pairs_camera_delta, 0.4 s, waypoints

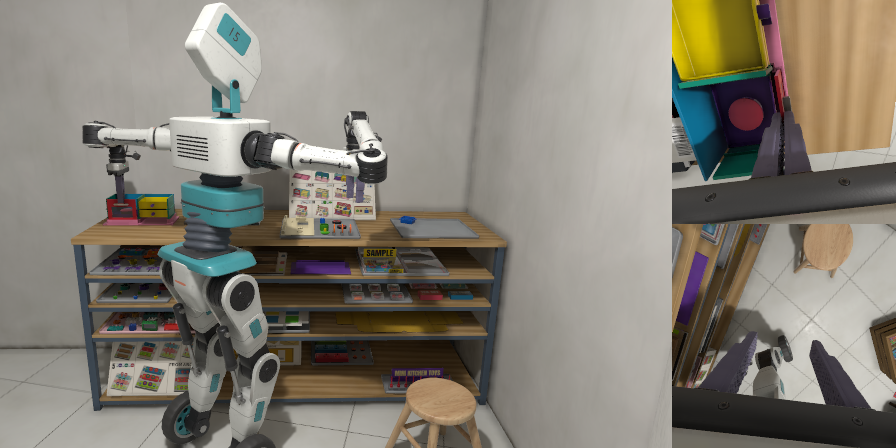R 64 -94 1630, -3 97 26, 36 25 -90, 70. L -943 -106 2068, -3 97 26, 10 26 -96, 3. Base. Camera 565, 2 -97 -26

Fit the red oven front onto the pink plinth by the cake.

R: position x=+0 y=+0 z=+0 | L: position x=+0 y=+1 z=+0 grip=+22 | base forward=+0 left=+0 turn_left=+0.0
